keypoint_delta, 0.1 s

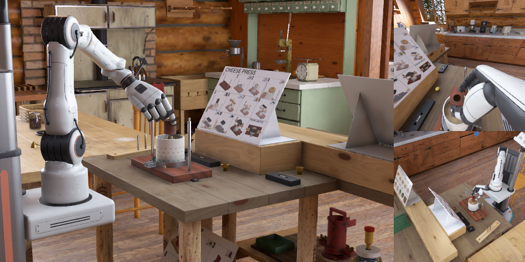R -107 369 2186, 47 83 30, 53 0 -85, 22, tips 22 37 176, 22 97 178, 9 64 89, -14 61 80, -31 59 72. Base. Camera 567, 0 18 98, 100 0 0

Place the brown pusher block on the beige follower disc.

R501503499508499490492499515t501529491i504471491m500500499r500500500l501500500
